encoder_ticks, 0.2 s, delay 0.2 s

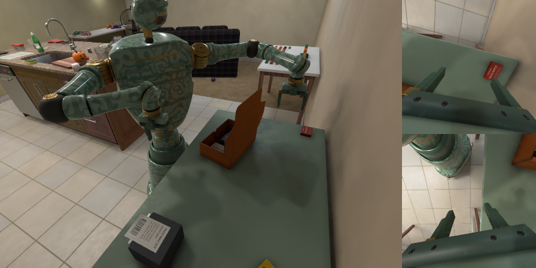R joints 98 30 -93 125 121 -107 166, 367 -85 138, 0 0 -100, 60 80 0, 69. L joints 68 90 -64 83 121 -97 -26, 399 617 129, 6 -1 -100, 75 67 4, 105. Torso joints 289. Base. Camera 1040 -147 638, -74 29 -60, 39 92 -5
3162,2393,990,3472,3422,836,3934,69,2820,3077,1315,2998,3426,945,1753,105,289,0,0,2048

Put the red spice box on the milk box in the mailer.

3162,2393,990,3471,3422,836,3933,69,2820,3038,1336,2927,3391,998,2049,105,289,0,0,2048
